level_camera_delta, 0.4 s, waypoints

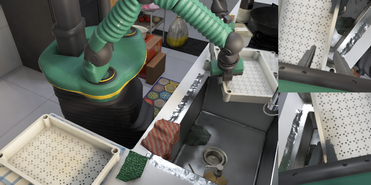R 335 609 776, 20 90 39, 98 -17 -9, 10. L 348 569 909, 15 96 -24, -98 17 9, 50. Base. Camera 901, 0 65 76, 100 0 0

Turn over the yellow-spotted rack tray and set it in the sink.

R500500501500500500490 L500539500501500500500 B500500500
